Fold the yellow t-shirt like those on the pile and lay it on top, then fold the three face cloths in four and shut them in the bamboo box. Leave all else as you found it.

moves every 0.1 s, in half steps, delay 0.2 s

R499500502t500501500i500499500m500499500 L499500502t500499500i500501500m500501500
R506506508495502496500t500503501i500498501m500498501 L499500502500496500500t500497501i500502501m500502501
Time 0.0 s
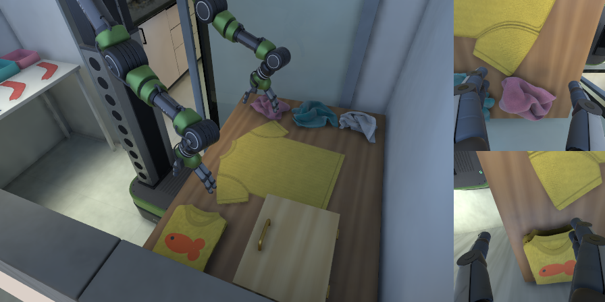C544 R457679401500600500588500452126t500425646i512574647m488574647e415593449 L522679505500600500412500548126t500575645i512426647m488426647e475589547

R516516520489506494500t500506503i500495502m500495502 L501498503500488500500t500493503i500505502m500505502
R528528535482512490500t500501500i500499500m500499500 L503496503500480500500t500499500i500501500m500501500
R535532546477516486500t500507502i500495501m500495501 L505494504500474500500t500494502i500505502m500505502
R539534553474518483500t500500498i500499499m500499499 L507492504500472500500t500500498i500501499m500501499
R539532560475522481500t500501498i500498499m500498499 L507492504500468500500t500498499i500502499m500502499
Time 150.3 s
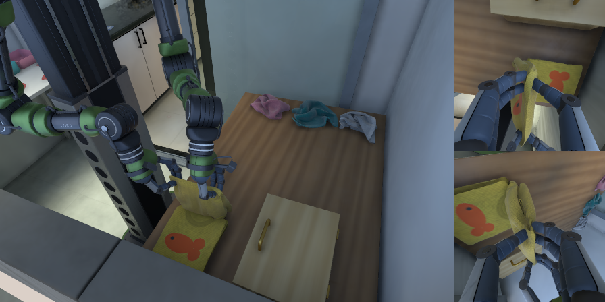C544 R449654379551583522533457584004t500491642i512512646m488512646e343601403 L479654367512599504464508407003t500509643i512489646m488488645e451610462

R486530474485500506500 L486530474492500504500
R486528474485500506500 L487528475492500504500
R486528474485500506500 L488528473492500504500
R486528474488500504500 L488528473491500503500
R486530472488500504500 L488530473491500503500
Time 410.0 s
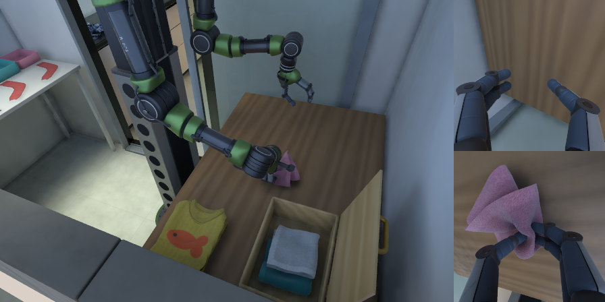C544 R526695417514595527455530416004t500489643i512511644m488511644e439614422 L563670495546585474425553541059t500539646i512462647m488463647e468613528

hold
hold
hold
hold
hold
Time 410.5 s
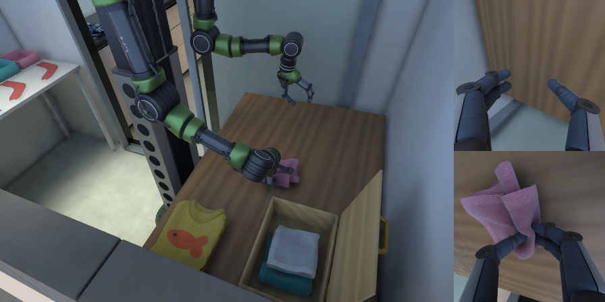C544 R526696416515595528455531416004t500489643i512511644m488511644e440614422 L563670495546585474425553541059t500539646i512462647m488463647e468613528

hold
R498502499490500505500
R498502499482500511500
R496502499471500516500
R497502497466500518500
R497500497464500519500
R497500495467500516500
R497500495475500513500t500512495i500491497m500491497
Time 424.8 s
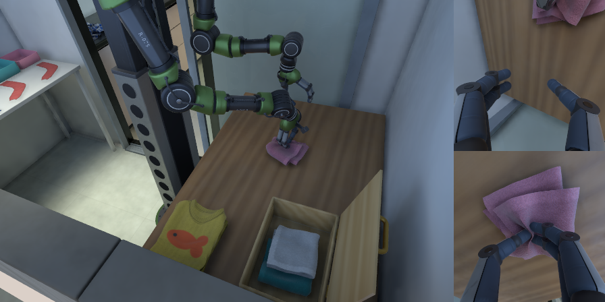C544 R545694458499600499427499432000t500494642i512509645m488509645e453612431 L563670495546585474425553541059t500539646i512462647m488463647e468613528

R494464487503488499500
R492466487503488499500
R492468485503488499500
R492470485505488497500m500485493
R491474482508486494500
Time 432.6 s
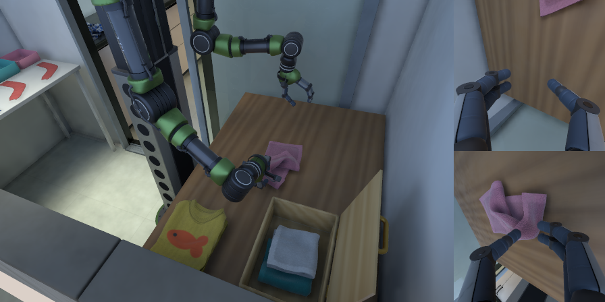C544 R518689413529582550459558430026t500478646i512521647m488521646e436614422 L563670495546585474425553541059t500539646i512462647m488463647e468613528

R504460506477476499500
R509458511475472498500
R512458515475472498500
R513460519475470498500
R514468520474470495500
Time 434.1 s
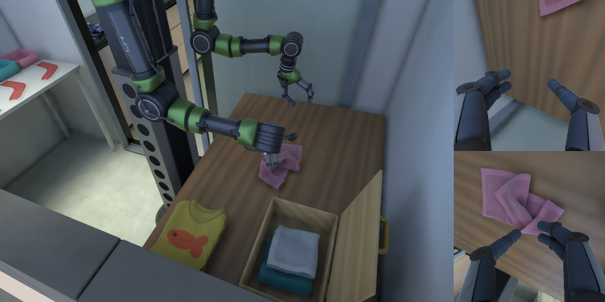C544 R526676423511597523506523403026t500478646i512521647m488521646e441614423 L563670495546585474425553541059t500539646i512462647m488463647e468613528

R531504557480470502500
R533504560482468502500
R534504562482468502500
R537504565482468502500
R538506570482468504500
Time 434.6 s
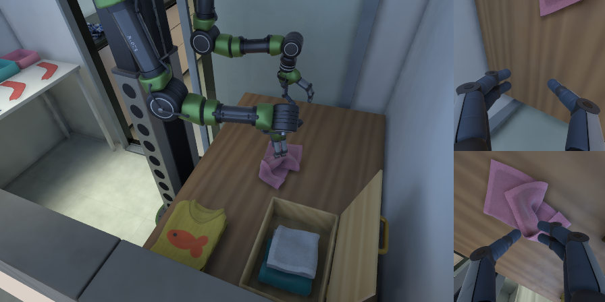C544 R532676433505599512525510404026t500478646i512521647m488521646e450612424 L563670495546585474425553541059t500539646i512462647m488463647e468613528

R539506572480468504500
R537506572482470502500
R528506554487478502500
hold
hold
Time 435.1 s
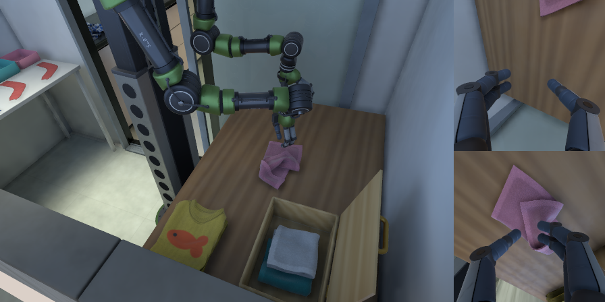C544 R539677446501600500545500411026t500478646i512521647m488521646e462609428 L563670495546585474425553541059t500539646i512462647m488463647e468613528

R501500504
hold
hold
R499516496
R503530491
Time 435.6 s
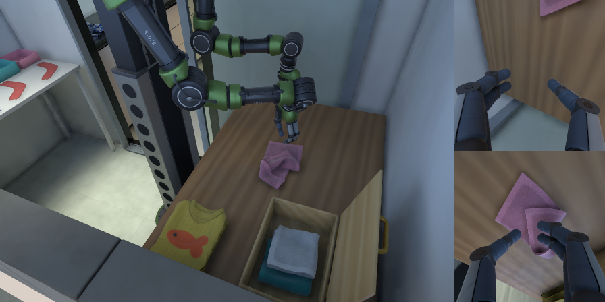C544 R541677449501600498548498412026t500478646i512521647m488521646e463608429 L563670495546585474425553541059t500539646i512462647m488463647e468613528

R504542487
R505544485
R504544487
R504542487
R504540489
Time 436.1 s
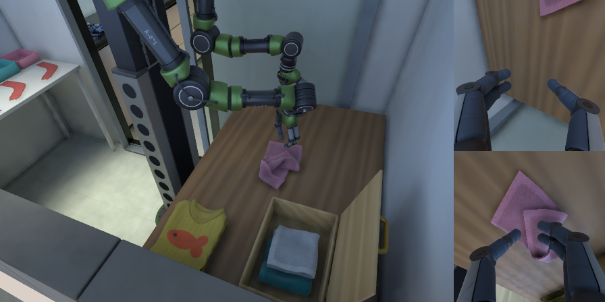C544 R541683447501600498548498412026t500478646i512521647m488521646e466608428 L563670495546585474425553541059t500539646i512462647m488463647e468613528

R501538490500502500500
R501534492
R499532496
R499528497
R500526500
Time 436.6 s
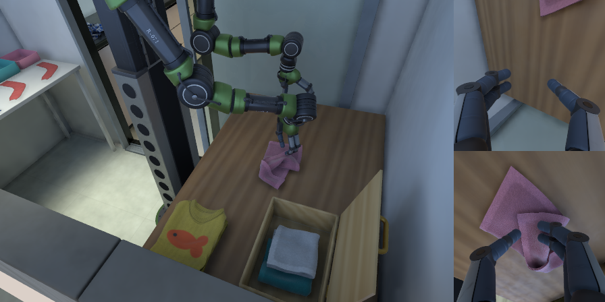C544 R542690445500600498547498412026t500478646i512521647m488521646e469606428 L563670495546585474425553541059t500539646i512462647m488463647e468613528

R500524500
R500524500
R500522500
R497520501
R497516501
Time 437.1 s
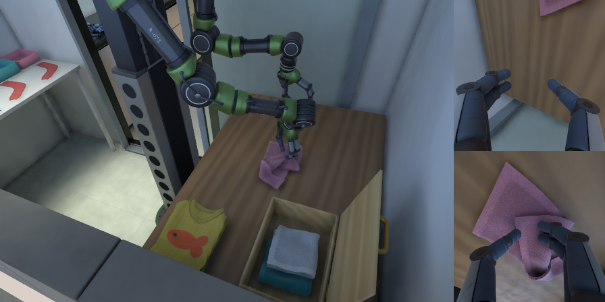C544 R542695445500600498547498412026t500478646i512521647m488521646e471605428 L563670495546585474425553541059t500539646i512462647m488463647e468613528

R497514501
hold
hold
hold
hold
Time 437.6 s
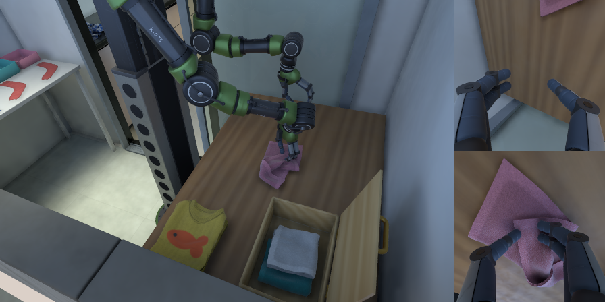C544 R542697445501600498547498412026t500478646i512521647m488521646e472605428 L563670495546585474425553541059t500539646i512462647m488463647e468613528

Rt500502499i500498499m500498499
Rt500506498i500495499m500496499
Rt500509497i500493498m500494498
Rt500508497i500493498m500494498
Rt500510497i500492498m500492498
Rt500506498
Rt500508497i500493498m500493498
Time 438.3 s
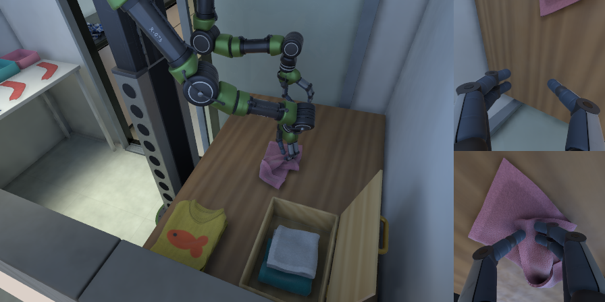C544 R542698445501600498547498412009t500488642i512514645m488514644e472605428 L563670495546585474425553541059t500539646i512462647m488463647e468613528

Rt500505499i500495499m500495499
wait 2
Rt500504499i500496499m500496499
Rt500503499
Rt500507497i500493497m500493498
hold
R498504499t500512494i500489496m500490496
Rm500490496
Rt500514493i500487495m500488495
R500502500t500515492i500487494m500487494
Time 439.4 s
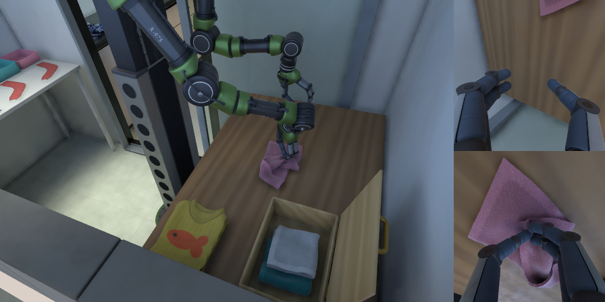C544 R542698445501600498547498412000t500494641i512508644m488507644e472605428 L563670495546585474425553541059t500539646i512462647m488463647e468613528

Ri500487494
hold
Rt500515492
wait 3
R498488499503504499500 L498504493506508500500t500499500i500501500m500501500
R498476499504508499500 L499506485510516501500
R497464497506512500500 L501506479515524501500t500496500i500503500m500503500
R496462494508514501500 L499506477516526501500t500498500m500502500
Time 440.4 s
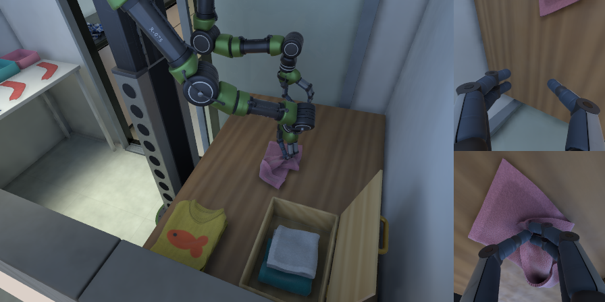C544 R542696445501600499546499411000t500495641i512507644m488507644e471605428 L563670495545586475427552544059t500538646i512462647m488463647e469613528

R496462492508514501500 L500506475516528501500t500496499i500503499m500503499
R495464490510514501500 L498508474516528503500t500499500i500502500m500502500
R495468490508514501500 L498510474516528503500t500496500i500502500m500503500
R496472488511514499500 L498510474516528503500t500499500i500500501m500500501
R494476485513518500500i500487494m500487494 L496510473516528503500t500496500i500503500m500503500
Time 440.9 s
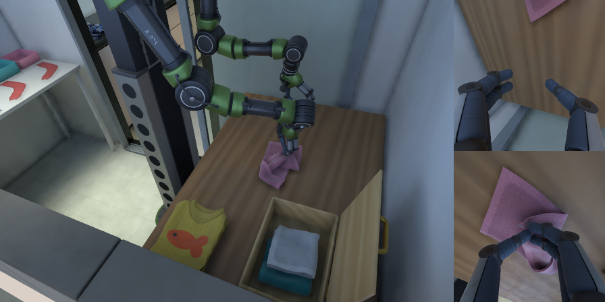C544 R542689444501600505538504407000t500495641i512507644m488507644e466607426 L563671490540589476435545562051t500534646i512466646m488466647e474614528

R493478483515524501500 L496510473518528502500t500499500i500501500m500501500
R491480476516528501500 L496510473516528501500t500496499i500503499m500503499
R489482471516530501500 L494512473516528501500t500499500i500501500m500501500
R489482465516530501500t500516492i500487494 L494512473516528503500i500502500m500501500
R489482463516530501500 L495512471516528503500i500502500m500502500
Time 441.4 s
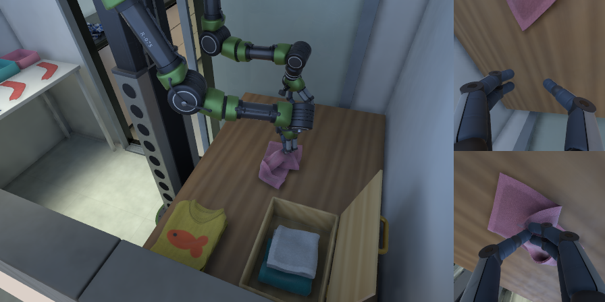C544 R541684440501599514523513404000t500495641i512507644m488507644e461609424 L563673485534592480448536577045t500531645i512468646m488469646e479614526

R489484458518530502500 L493512472518528504500t500497500i500502500
R489486456519530500500i500486494m500486494 L495512471516528503500t500499500i500503500m500502500
R488490456519530500500t500516491 L493512472516530503500t500497500m500502500
R489492458517530499500 L493514472513530506500t500499500i500502500m500502500
R490494461516530501500i500486493 L493514472510530508500t500497500m500502500
